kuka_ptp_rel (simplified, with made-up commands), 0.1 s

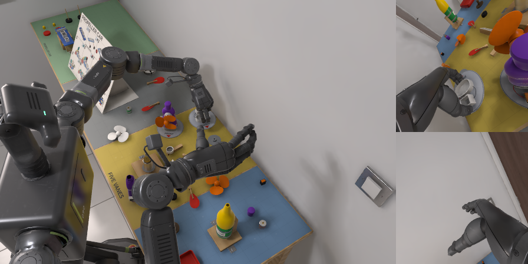R joints 91 35 -48 123 -137 70 -57, 456 -5 575, 37 90 -24, 92 -31 24, 96, tips 15 -12 123, 21 106 124, 4 106 125, -13 107 122, -28 104 102. L joints 75 72 -90 65 127 -64 -96, 462 506 78, 14 11 -98, -30 95 7, 62, tips 15 -7 125, 24 -84 125, 6 -84 125, -10 -43 56, -22 -42 51. Torso joints 315. Base. Camera 345 -496 1168, 6 64 -77, 100 -10 0

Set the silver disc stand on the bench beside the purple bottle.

L: PTP_REL {A1 0.67, A2 -0.20, A3 0.04, A4 3.92, A5 -2.10, A6 -0.48, A7 2.78}
L: GRIP(47.8)
